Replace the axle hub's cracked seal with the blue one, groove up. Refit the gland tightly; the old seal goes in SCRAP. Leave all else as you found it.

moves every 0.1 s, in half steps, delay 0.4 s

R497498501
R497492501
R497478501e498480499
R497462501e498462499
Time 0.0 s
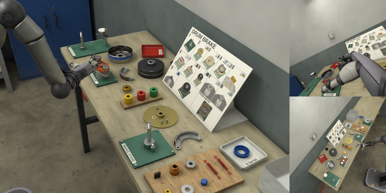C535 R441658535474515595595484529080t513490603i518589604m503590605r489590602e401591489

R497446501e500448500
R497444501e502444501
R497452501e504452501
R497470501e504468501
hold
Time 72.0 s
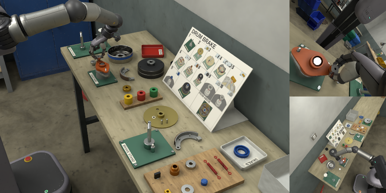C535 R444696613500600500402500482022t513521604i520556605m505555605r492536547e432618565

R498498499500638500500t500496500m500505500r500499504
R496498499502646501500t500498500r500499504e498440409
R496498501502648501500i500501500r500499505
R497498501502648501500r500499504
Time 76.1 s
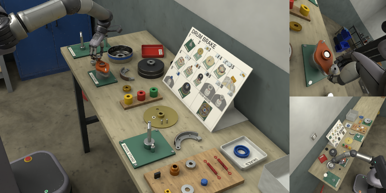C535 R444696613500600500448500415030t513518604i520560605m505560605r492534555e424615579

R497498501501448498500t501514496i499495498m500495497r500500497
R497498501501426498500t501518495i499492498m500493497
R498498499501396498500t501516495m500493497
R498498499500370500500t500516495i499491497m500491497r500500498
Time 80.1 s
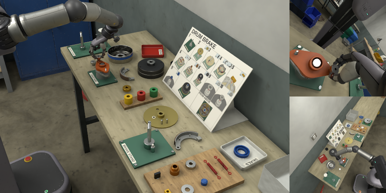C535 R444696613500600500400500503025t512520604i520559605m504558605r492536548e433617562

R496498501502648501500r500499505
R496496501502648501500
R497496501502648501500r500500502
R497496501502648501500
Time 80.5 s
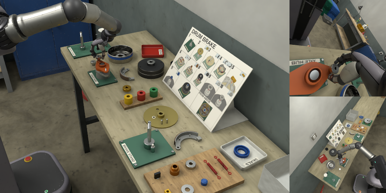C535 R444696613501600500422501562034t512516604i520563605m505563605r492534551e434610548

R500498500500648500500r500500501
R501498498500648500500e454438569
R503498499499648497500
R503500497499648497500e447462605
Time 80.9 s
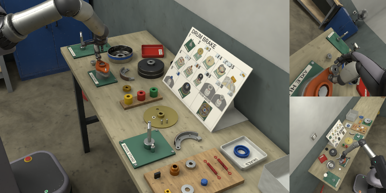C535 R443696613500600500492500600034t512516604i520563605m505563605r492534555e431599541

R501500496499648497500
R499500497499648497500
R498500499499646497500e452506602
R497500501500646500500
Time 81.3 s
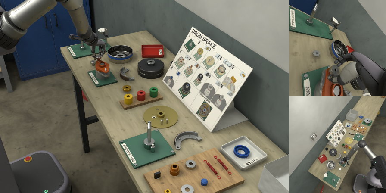C535 R444695613499600500568500574034t512516604i520563605m505563605r492534555e423589554

R495500503500646500500
R494500500499648502500
R492500499499648502500
R492500499499648502500
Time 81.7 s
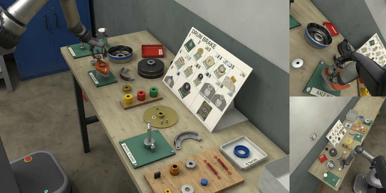C535 R445695613501600501600499501034t512516604i520563605m505563605r492534555e415589571

R494500500499648502500
R494500500501646503500
R496500501502646501500
R496500499500644500500
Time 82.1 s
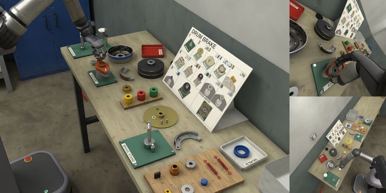C535 R444696613501600500569500427034t512516604i520563605m505563605r492534555e416598579

R497498501500628500500
R498498499499606502500
R498498499500568500500
R498498499500536500500
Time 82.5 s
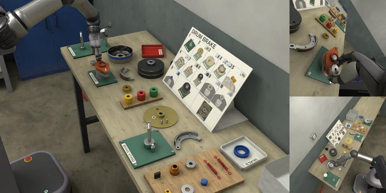C535 R444696613501600501494501400034t512516604i520563605m505563605r492534555e420609581

hold
hold
hold
hold
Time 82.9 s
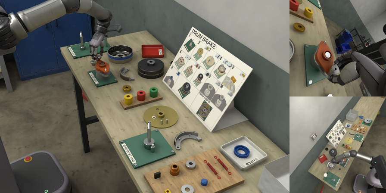C535 R444696613500600500449500414034t512516604i520563605m505563605r492534555e423615579

R496498499500498500500t501505500i500496500m500494500
R496500501500496500500
R496498501500492500500i500496500m500494500
R497500501500488500500t500504500i500496500m500494500
R498498499500480500500t500504500i500496500m500499499
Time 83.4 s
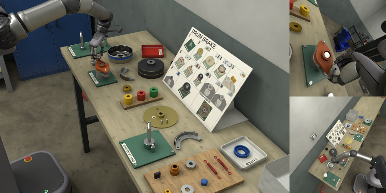C535 R444696613500600500447500415032t512517604i520562605m505561606r492534555e424615579

R498498499500470500500t500499500i500496500m500500499
R498498499500448500500t500503500i500499500m500496499
R498498499500426500500t500510498i499496499m500493498r500500499
R497498501500394500500t501514496i499495498m500492497r500500497
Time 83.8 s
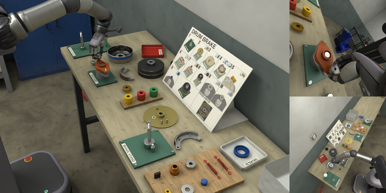C535 R444696613500600500453500412023t513520605i520557605m506556606r492534555e423615579

R497498501501368498500
R497498501501350498500t500514497i499494499m499492498
R500496500500342500500t500514497r500500498
R500498500498340499500t500516495i499492498m500490497r500500498
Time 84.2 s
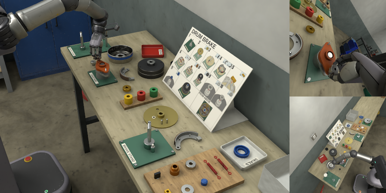C535 R444696613500600500487500401021t513522605i520556605m505555605r492534554e421611580

R500498500498340499500t500517494r500500498
R497498501498340499500t500519494i499492498m500490496r500500498
R497498501500340500500r500500498
R497498501500338500500i499493498r500501498
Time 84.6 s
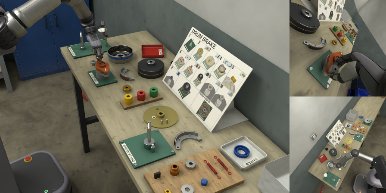C535 R444696613500600501565500424020t513522605i520555605m505555606r492534551e418600577

R497498501500338500500
R496498501500338500500
R496498501500340500500r500501499e551514382
R496498501500340500500
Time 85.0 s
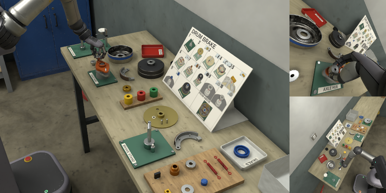C535 R444696613500600500600500503020t513521604i520555605m505554605r492534549e418591568

R496498501501338498500
R496496499501338498500
R498496499499338497500e540566456
R498494499499340497500
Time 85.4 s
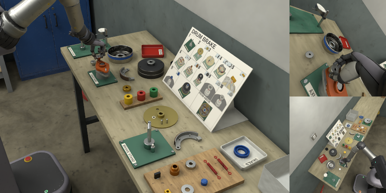C535 R444696613499600500560500580020t513521604i520555605m505554605r492536548e425591551

R498494499498340499500
R498492499500340500500e521568559
R498492499500342500500
R498492499499362502500
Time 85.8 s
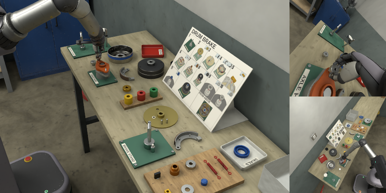C535 R444695613501600500464500593020t513521604i520555605m505554605r492536547e432601542

R496494501499388502500
R496496501499428502500
hold
R496498499t499513497i499495499m501493498r500501499
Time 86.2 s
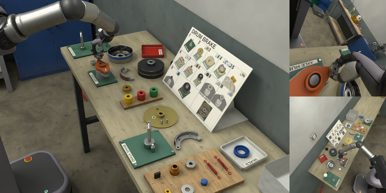C535 R444695613501600500407501536020t513522604i520555605m505555606r492536547e434611552

hold
Rt499513496
hold
R497490501500504500500
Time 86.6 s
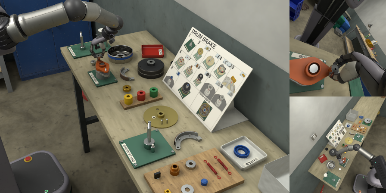C535 R444695613500600500401500514020t513522605i520555605m505555606r492536547e433614559

R497476501500514500500
R487460506500536500500
R467446517500566500500
R440448529500596500500t502514496i499494498m499491496
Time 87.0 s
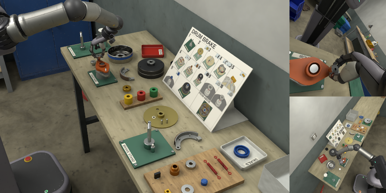C535 R444694613500600500401500514021t512522604i520556605m506555606r492537547e433614559

R417462540500620500500t502516496i499493498
R405482547500634500500t502518495i499492498m499490496
R402498550500640500500t502519494m500490496
R409520546502642501500
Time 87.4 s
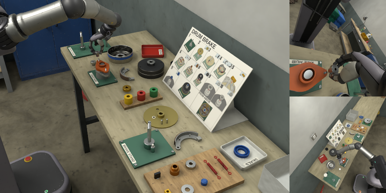C535 R440688615500600500409500542020t512522604i520555605m506555606r492537547e433606552

R422544540502642501500
R444574528502642501500e467490594
R468600515500642500500e485536611
R484612505500628500500
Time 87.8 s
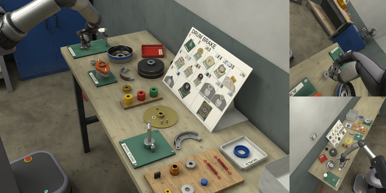C535 R425686623500600500462500592020t513522604i520555605m505555606r492537547e426593549

R494610498499602497500
R496592499499568497500
R498568499501536498500
R496542501
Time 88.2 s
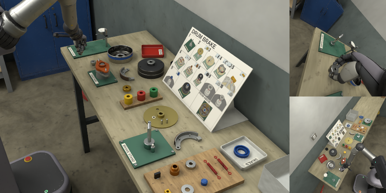C535 R418700627499600500538500593020t513522604i520555605m506555606r492537547e422594565

Rt501512497i499494498m500492497
R498508499
hold
Rt500513496m499493497
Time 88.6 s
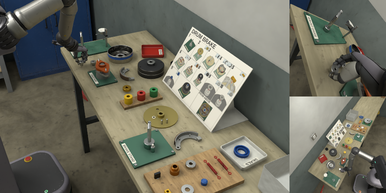C535 R418713626500600500564500577020t513522604i520555605m506555606r492537547e424605573

hold
Rt500510497i499496499m500495498
Rt500503500i500499500m501498500
Rt500499500i500501500m501501500
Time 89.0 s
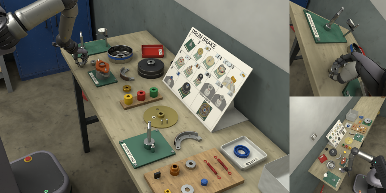C535 R418714626500600501564499577020t513522604i520555605m505555606r492537547e424607574

Rt500498500i500502500m500502500
Rt500497500i500503500m500503500
Rt500496500i500504500m500504500
Rt500491500i500510500m500511500r500499504
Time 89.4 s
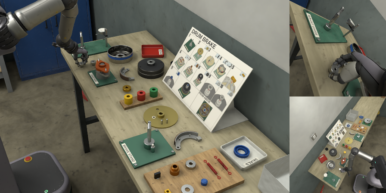C535 R418714626500600501563499577023t513520605i521556605m506555606r492537547e424607574

Rt500493500r500497505
Rr500498505
Ri499502500r500499504
Rr500500504
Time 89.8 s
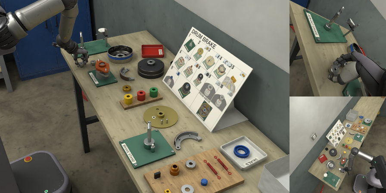C535 R418714626500600501563500577033t513515604i521561605m506561606r492536547e424607574

hold
R499496502
R497482501
R497462501500504500500
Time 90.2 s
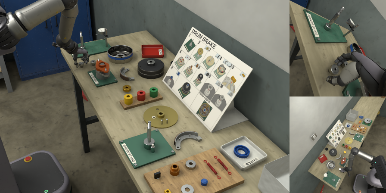C535 R418714626500600501563500577044t513511604i520567605m506568606r492534554e424607574

R498426499500514500500
R501396498500530500500e456408481
R509382490500566500500e440398484
R520386479500600500500e438412490
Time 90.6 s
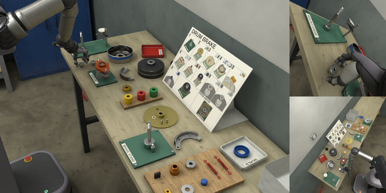C535 R418712626500600501564500577044t513511604i520567605m506568606r492534555e424605573

R533412463500624500500
R544440449501632496500
R548468444512626483500
R545486445521618467500
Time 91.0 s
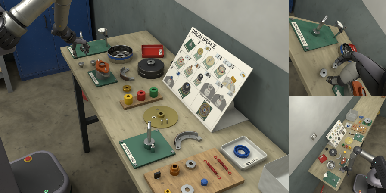C535 R420695625500600501583499556044t513511604i520567605m506568606r492534555e416590571

R540496448532610454500
R540500450540604450500
R540502450548600450500
R545502447555596453500
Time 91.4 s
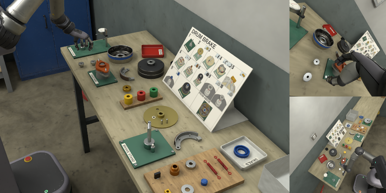C535 R427688617508600504599493489044t513511604i520567605m506568606r492534555e411586573

R550502443563592455500
R552504439566586460500
R545510447559568467500e518514495
R535514459545550477500e516514497
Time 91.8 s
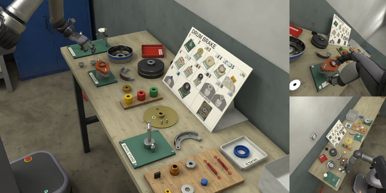C535 R435687610539591514572479434044t513511604i520567605m506568606r492534555e408591581

R520512477528528486500
hold
R501502496505504497500
hold
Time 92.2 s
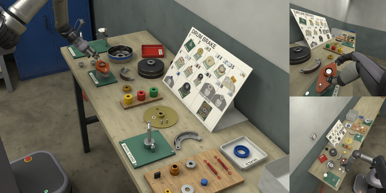C535 R443688601563575520536495407044t513511604i520567605m506568606r492534555e411594580

hold
hold
Ri500501500m499499499
Rt500495501i499507501m499489495
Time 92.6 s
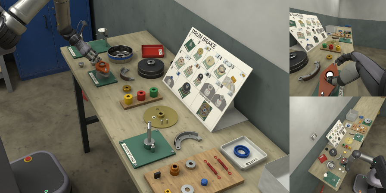C535 R445689600566572521530500405044t513511604i520567605m506568606r492534555e412594580

Rt500488501i496514501m499477483
Rt500482499i495518499m499473469
Rt500484498i494514497m500482465
Ri498507498m500492477
Ri498502499m501498491
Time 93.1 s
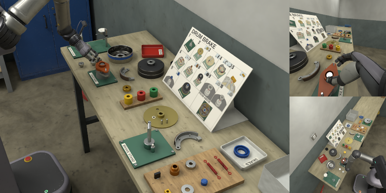C535 R445689600566572521530500405049t513502606i517579607m505550594r492534555e412594580

Rm501499496
hold
Rm500500498
hold
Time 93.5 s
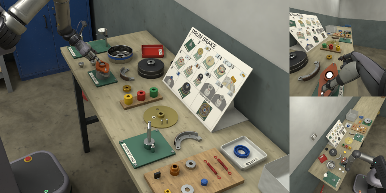C535 R445689600566572521530500405060t513490603i514588604m505537565r492534555e412594580

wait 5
R497500501t500502501i500499501
R501506503t500513501i500491501
R505512504t500511501i500489501
R511518504t500512500i500487500
R513522504t500508500i500493500
R513524504i500495500m500500499
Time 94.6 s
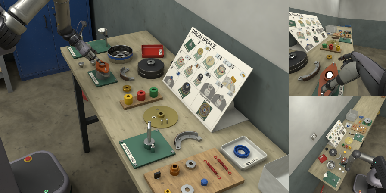C535 R445690600566572521530500405054t513493604i513584605m505537563r492534555e412594580

R511528504i500497500
R509528505t500504500i500495500
R508528502t500511499i500489499m500500498r500500498
R503526503t500499500i500499500m500500501r500500501
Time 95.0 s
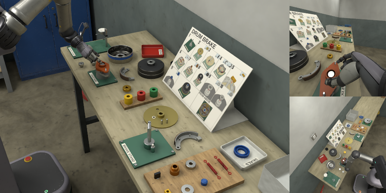C535 R447694600566572521530500405035t513506605i513572605m505537562r492534555e413597582

R502524501t500498500i500503500m500500501r500500501
R499516502
hold
Ri500501500
